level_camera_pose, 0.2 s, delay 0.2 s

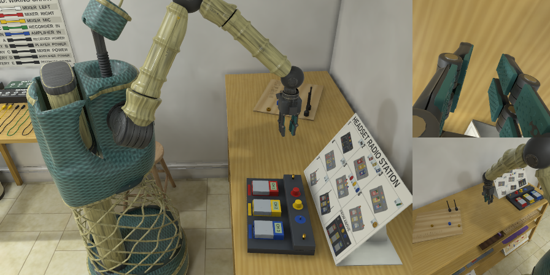R 297 802 1189, 0 100 -3, 99 1 10, 30. Base. Camera 901, -3 57 82, 100 5 0
R574700547500600497599501510030 B500500500

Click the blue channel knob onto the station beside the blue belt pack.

R577702576500600499600500505030
